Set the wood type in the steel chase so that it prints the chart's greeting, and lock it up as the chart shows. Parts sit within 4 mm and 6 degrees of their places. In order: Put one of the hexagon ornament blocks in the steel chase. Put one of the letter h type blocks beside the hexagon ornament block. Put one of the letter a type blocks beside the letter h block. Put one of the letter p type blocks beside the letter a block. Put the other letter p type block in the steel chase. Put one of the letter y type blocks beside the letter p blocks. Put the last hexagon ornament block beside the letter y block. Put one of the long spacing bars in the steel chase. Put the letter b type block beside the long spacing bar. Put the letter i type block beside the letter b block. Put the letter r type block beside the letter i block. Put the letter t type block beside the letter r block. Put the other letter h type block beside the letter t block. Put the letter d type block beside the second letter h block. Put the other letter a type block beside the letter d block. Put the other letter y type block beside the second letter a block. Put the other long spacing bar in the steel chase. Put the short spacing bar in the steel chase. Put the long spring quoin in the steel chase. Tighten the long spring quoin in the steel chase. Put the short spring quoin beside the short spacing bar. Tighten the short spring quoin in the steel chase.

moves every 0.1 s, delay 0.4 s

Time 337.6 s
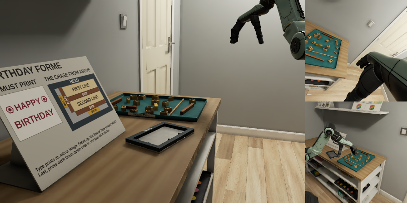C514 R610511579500600500428500569115t519487648i527625649m505626650r484626645e639513499

hold
B500500497
B500500491
B500500481
B500500472
R502500500 B500500463
B500500456
R501500500 B500500450
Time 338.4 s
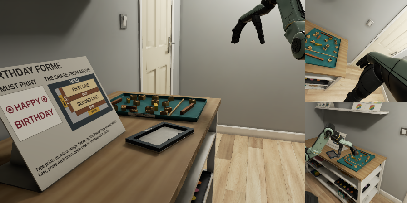C514 R614511580500600500430500571115t519487648i527625649m505626650r484626645e641513500

B500500445
R501499500 B500500440
B500500437
R501500500 B500500437
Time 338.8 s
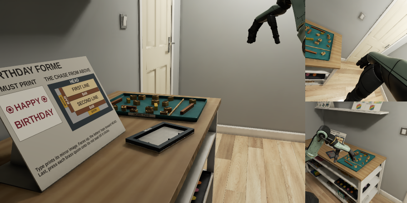C514 R634511584500600500438500579115t519487648i527625649m505626650r484626645e650513501

B500500437
B500500438
B500500440
B500500445
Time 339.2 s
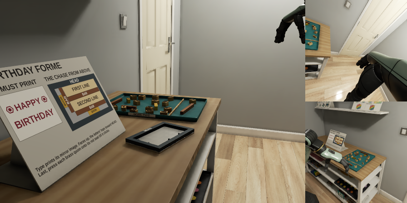C514 R673511585500600500456500590115t519487648i527625649m505626650r484626645e672513500

B500500450
R499500500 B500500457
R498500500 B500500465
B500500473
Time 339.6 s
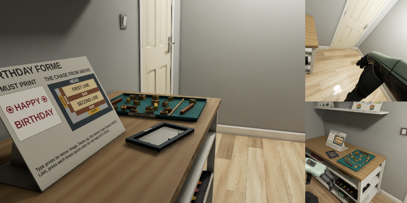C514 R702511580500600500472500596115t519487648i527625649m505626650r484626645e686513497

B500500481
B500500491
R498500501 B502500498
B508500500
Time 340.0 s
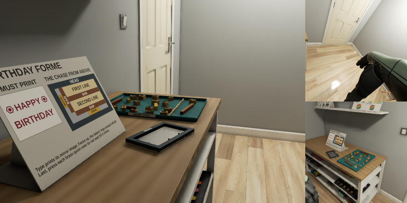C514 R724511573500600500485500599115t519487648i527625649m505626650r484626645e699513492

R499500501 B516500500
B523500500
B530500500
B537500500
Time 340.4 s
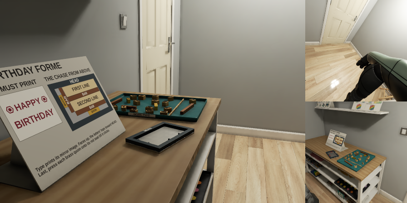C514 R727511573500600500487500599115t519487648i527625649m505626650r484626645e700513493

B543500500
B548500500
B553500500
B557500500
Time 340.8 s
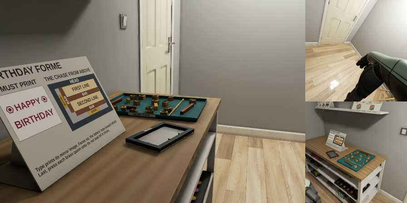C514 R725511586500600500487500599115t519487648i527625649m505626650r484626645e699513506

B559500499
B561500499
B562500499
B561500499
